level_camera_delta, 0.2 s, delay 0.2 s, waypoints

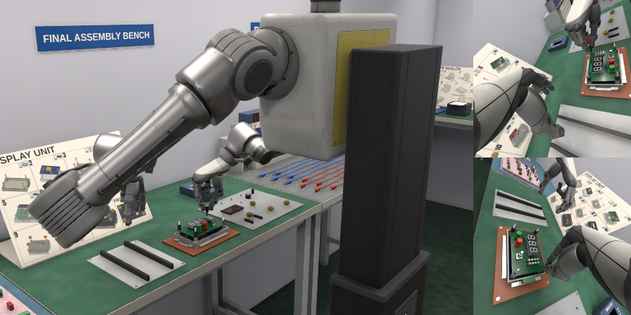R -91 543 1334, -5 100 -1, -98 -5 -18, 0, tips 17 38 134, 17 59 136, 7 49 68, -11 46 60. L -274 510 1204, 0 100 0, -3 0 -100, 84, tips 11 -1 133, 26 -101 135, 7 -101 135, -11 -43 71. Base. Camera 1418, 0 28 96, 100 0 0

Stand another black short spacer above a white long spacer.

R500511500t499509497i501493498m500500500r500500500 L500500500500500500501t500501500i500500500m500500500r500500500 B500500500
